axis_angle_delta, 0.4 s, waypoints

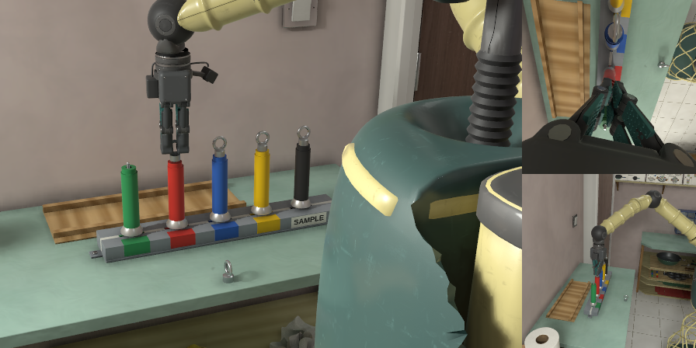R 774 118 207, 0 0 -100, -98 19 0, 5. Base. Camera -543 506 709, 85 -37 -38, -39 -92 2

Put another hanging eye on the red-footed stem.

position: 0.0 -0.1 -0.2; rotation: 0.86 0.51 -0.01 0.1; gripper: 3.7
base: 0.0 0.0 0.0
